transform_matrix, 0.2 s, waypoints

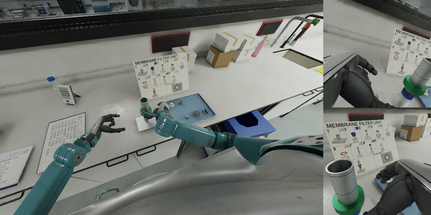R 440 -103 173, 51 38 -77, 60 -80 0, 90, tips 15 -5 125, 21 100 126, 4 99 125. L 429 85 175, 16 -85 -50, -98 -19 0, 51, tips 15 -2 124, 15 -92 125, 6 -44 74. Base. Camera 92 -25 653, 59 -20 -78, -33 -95 0
right matrix: 0.614 0.598 0.514 0.440 0.461 -0.801 0.382 -0.103 0.641 0.002 -0.768 0.173; gripper: 0.090; thumb: 0.015 -0.005 0.125; index: 0.021 0.100 0.126; middle: 0.004 0.099 0.125
left matrix: 0.095 -0.982 0.165 0.429 -0.487 -0.191 -0.852 0.085 0.868 0.001 -0.496 0.175; gripper: 0.051; thumb: 0.015 -0.002 0.124; index: 0.015 -0.092 0.125; middle: 0.006 -0.044 0.074
base: 0.000 0.000 0.000

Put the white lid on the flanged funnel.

right matrix: 0.567 0.672 0.475 0.429 0.518 -0.740 0.429 -0.115 0.641 0.002 -0.768 0.179; thumb: 0.015 -0.005 0.124
left matrix: 0.096 -0.982 0.165 0.429 -0.487 -0.191 -0.852 0.085 0.868 0.001 -0.497 0.175; gripper: 0.052
